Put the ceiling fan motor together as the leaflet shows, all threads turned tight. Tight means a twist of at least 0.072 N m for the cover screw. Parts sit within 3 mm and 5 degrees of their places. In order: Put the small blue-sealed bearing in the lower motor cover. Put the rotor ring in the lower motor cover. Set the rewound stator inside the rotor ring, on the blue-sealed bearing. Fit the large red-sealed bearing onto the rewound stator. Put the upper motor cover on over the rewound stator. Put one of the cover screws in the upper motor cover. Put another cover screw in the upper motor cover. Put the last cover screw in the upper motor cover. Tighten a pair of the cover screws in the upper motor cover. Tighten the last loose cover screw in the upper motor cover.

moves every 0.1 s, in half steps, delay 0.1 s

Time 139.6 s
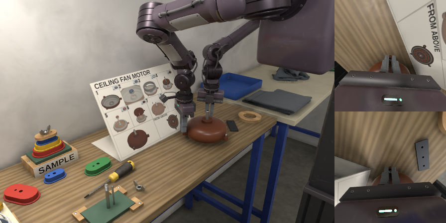C524 R550638532500600500588500453007e609526549 L518638500500600500496500600007e493522447

hold
hold
R500500497500492500500 L502498496501492499500
R499500499500452500500 L502498496500452500500
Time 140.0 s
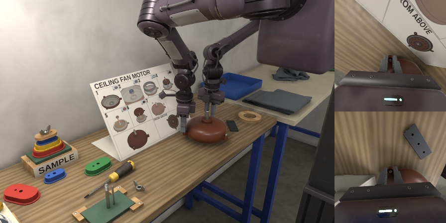C524 R550638532500600500578500438012e609527549 L518638501500600500515500599012e493522448

R496498501500408500500 L499500493500408500500e494528481
R494498500500388500500 L501500492500388500500
R493498498501392501488e465470496 L502498490500392500488
R497498497501432501500 L502498493500432500500
